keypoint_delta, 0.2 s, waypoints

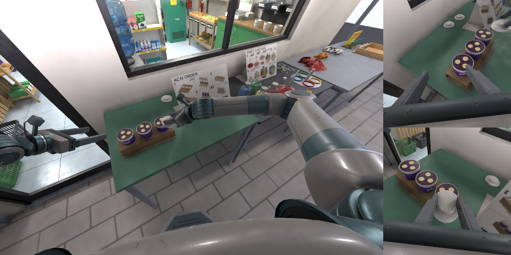R -119 496 470, -65 64 40, 52 0 85, 48. L -449 475 357, 28 64 72, 93 0 -36, 97. Base. Head -10 50. Camera 671, 0 77 64, 100 0 0

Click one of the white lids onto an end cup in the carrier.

R467505520502500504497500496 L500500500 B500500500 E501500
